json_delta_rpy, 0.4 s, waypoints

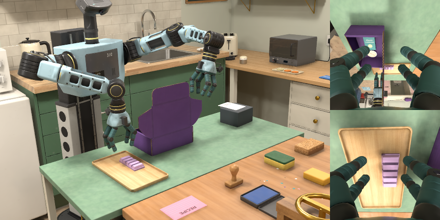R 468 -243 79, 0 0 -100, 21 98 0, 59, tips 19 -37 131, 19 38 131, -19 38 131, -19 -37 131. L 589 121 221, -8 -33 -94, 97 -23 0, 50, tips 19 33 131, 19 -33 131, -19 -33 131, -19 33 131. Base. Camera 1486 -1147 653, -62 72 -31, 76 65 -4

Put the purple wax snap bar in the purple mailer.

{"right": {"position": {"x": 17.9, "y": 1.0, "z": -10.6}, "rotation": {"roll": 0.0, "pitch": 0.0, "yaw": -0.2}, "grip": 0.45, "thumb": {"thumb_x": 0.0, "thumb_y": 4.5, "thumb_z": -0.5}, "index": {"index_x": 0.0, "index_y": -6.5, "index_z": -0.5}, "middle": {"middle_x": 0.0, "middle_y": -6.5, "middle_z": -0.5}, "ring": {"ring_x": 0.0, "ring_y": 6.5, "ring_z": -0.5}}, "left": {"position": {"x": 0.1, "y": -0.1, "z": 0.0}, "thumb": {"thumb_x": 0.0, "thumb_y": 0.2, "thumb_z": 0.2}, "index": {"index_x": 0.0, "index_y": 0.6, "index_z": 0.3}, "middle": {"middle_x": 0.0, "middle_y": 0.6, "middle_z": 0.3}, "ring": {"ring_x": 0.0, "ring_y": -0.1, "ring_z": 0.1}}, "base": {"forward": -0.1, "left": 0.1, "turn_left": 0.0}}
